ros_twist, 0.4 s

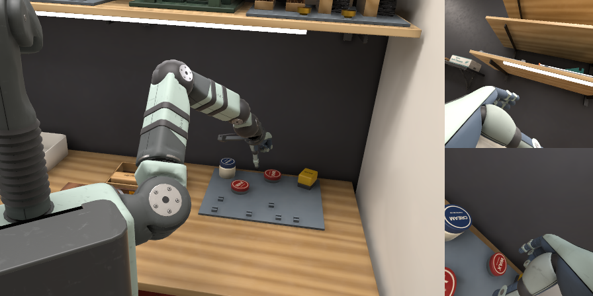R 389 -691 914, 0 -24 -97, 57 -80 20, 48, tips 12 -2 105, 12 81 106, 6 36 62, -8 34 55. L 541 140 1187, 17 -97 -14, -91 -10 -41, 81, tips 13 10 103, 18 -89 104, 3 -89 105, -11 -90 102. Base. Camera -529 33 1496, 76 -48 -43, -52 -86 4

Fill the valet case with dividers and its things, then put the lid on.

right_twist: {linear: {x: -0.111, y: -0.248, z: -0.014}, angular: {x: 0.07, y: 0.37, z: -0.22}}
right_gripper: {position: 0.048}
right_thumb: {thumb_x: 0.000, thumb_y: 0.000, thumb_z: 0.000}
right_index: {index_x: 0.000, index_y: 0.000, index_z: 0.000}
right_middle: {middle_x: 0.000, middle_y: 0.000, middle_z: 0.000}
right_ring: {ring_x: 0.000, ring_y: 0.000, ring_z: 0.000}
left_twist: {linear: {x: 0.000, y: -0.002, z: 0.000}, angular: {x: 0.00, y: 0.00, z: 0.00}}
left_gripper: {position: 0.081}
left_thumb: {thumb_x: 0.000, thumb_y: 0.000, thumb_z: 0.000}
left_index: {index_x: 0.000, index_y: 0.000, index_z: 0.000}
left_middle: {middle_x: 0.000, middle_y: 0.000, middle_z: 0.000}
left_ring: {ring_x: 0.000, ring_y: 0.000, ring_z: 0.000}
cmd_vel: {linear: {x: 0.000, y: 0.000}, angular: {z: 0.000}}
